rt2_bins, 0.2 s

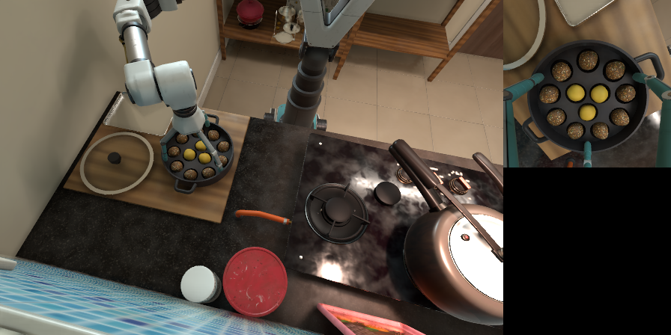R 513 -369 49, 1 -1 -100, -42 91 -1, 175, tips 0 -100 193, 89 53 192, -87 52 192. Base. Camera 909 -160 759, -46 -4 -89, -13 99 2

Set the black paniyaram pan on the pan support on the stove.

0 128 128 128 128 128 128 0 128 128 128 129 128 127 127 128 128 128 128 128
